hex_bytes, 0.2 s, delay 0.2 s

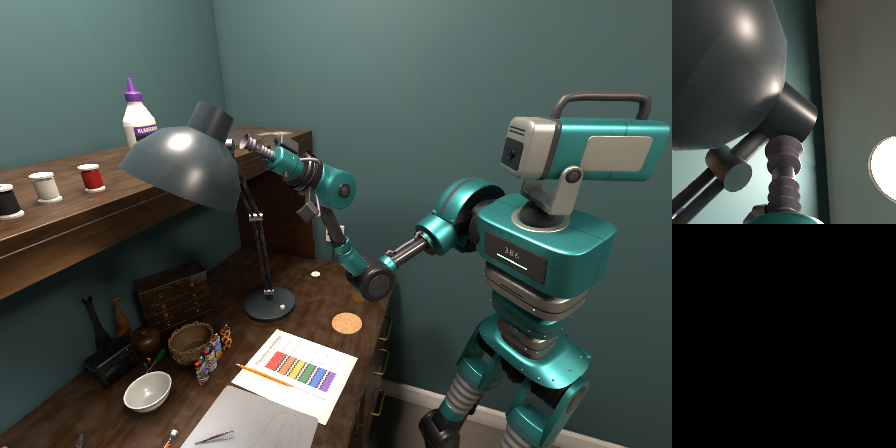R -132 83 468, -70 -54 -47, 71 -57 -41, 40. Camera 737, 0 42 91, 100 -1 0

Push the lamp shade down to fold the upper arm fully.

7F17F78C3800800800000
